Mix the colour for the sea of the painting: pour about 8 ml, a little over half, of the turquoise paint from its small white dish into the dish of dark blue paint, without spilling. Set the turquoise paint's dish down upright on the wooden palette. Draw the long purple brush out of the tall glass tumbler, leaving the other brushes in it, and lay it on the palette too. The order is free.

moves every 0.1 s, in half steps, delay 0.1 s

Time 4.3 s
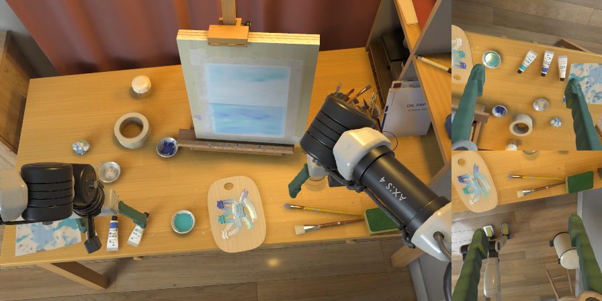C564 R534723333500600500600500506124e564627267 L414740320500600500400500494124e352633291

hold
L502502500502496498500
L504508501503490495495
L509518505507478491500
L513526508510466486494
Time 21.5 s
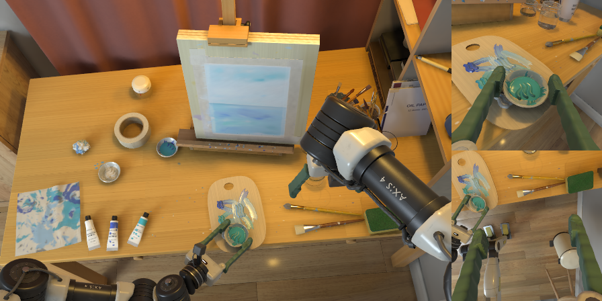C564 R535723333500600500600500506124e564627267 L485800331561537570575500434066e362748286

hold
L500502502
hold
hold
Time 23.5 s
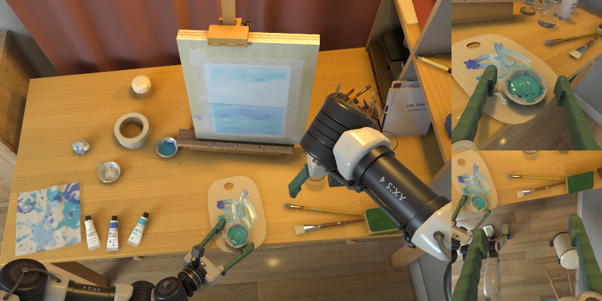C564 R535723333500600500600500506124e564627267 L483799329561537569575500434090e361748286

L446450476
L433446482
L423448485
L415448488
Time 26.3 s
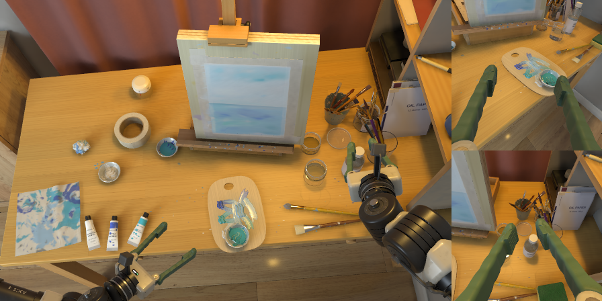C564 R560728362507552585597477506025e598670235 L447773320561537569575500434090e326732290

R513506532511498494500e503538504
R510508529510498497500e498502514
R510510529508498497500e495480521
R511508531508498497500e492470527
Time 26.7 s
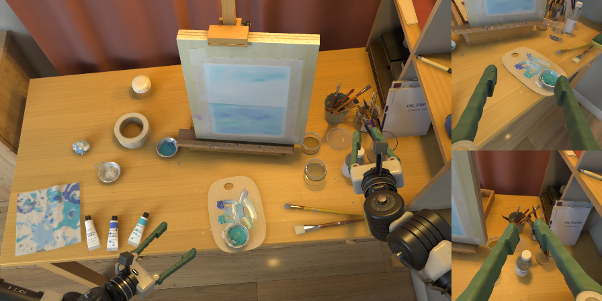C564 R563730370507543590596473505025e599679236 L447774320561537569575500434090e326732290

R509506531508498497500e490466530
R509510533507498495500e484460543
R511514545507498495500e475446560
R510516555507498495500e462442583
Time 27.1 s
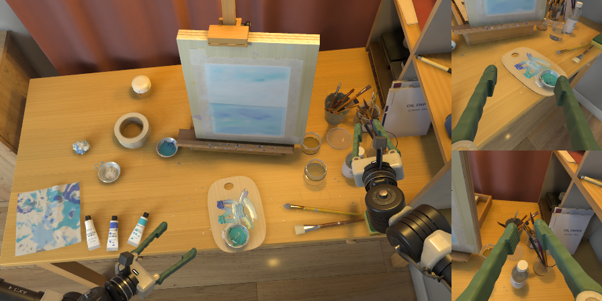C564 R566732376508538592595470505025e597671244 L447774320561537570575500434090e326732290

R509518559507498495500e456452587
R508520566507498493500e453468590
R507526576505498493500e449490594
R504528584503498493500
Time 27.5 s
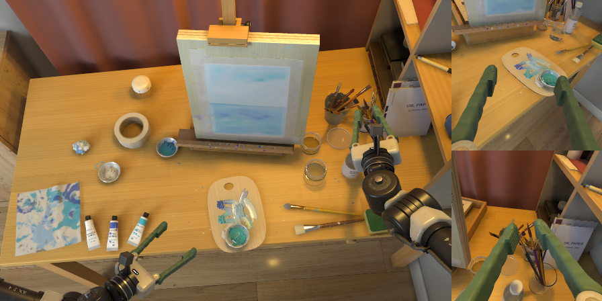C564 R568736389508533594594465504025e588661262 L447774320561537570575500434090e326732290

R502526581501498494500
R500522569501498494500
R499514547
R500508528
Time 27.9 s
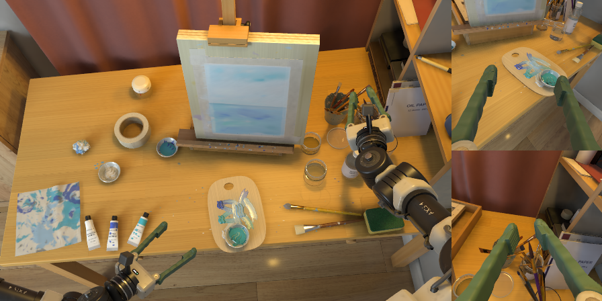C564 R568742406507531595592461506025e578664279 L447774320561537570575500434090e326732290

R504504512
hold
R502498500
R500498500
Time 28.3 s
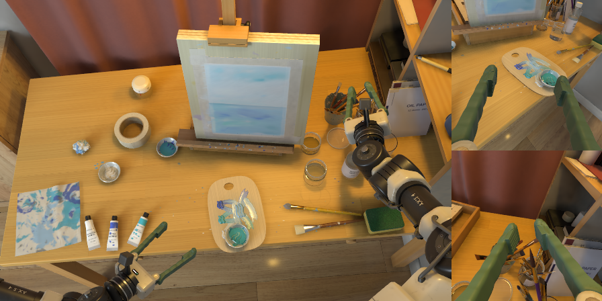C564 R568743410508531595592460506025e576665282 L447774320561537570575500434090e326732290

hold
hold
R500502500502498500500
R500504498506498499500
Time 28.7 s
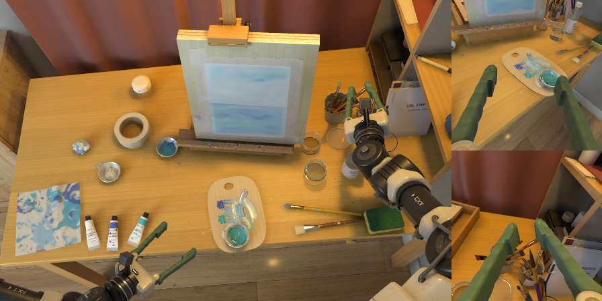C564 R568743410508531595592460505025e576665282 L447774320561537569575500434090e326732290

R504510497512496498500
R503516495518494499500
R507522493520494499500 L500500500
R513526490516494498500
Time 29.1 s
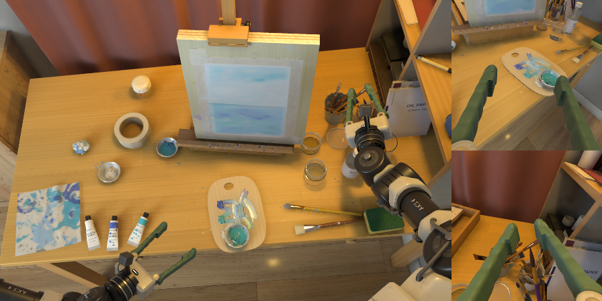C564 R568745409505524597591459505025e576670283 L447773320561537569575500434090e326732290

R514532488510496499500
R516536485e499532506
R516538485e497528509
R518538485e497524507
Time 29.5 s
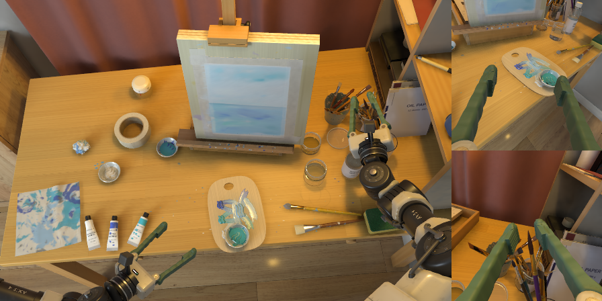C564 R571751407503516599591458504025e577679284 L447773320561537569575500434090e326732290

R516532487
R512530488
R509520493
R505512495
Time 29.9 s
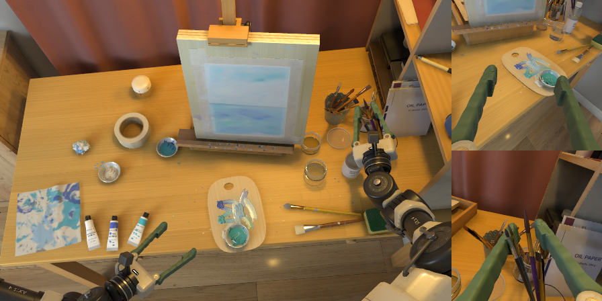C564 R574759404503516599591458504025e576683285 L447773320561537569575500434090e326732290

R502506500
hold
R500500500
R500500500500500500475
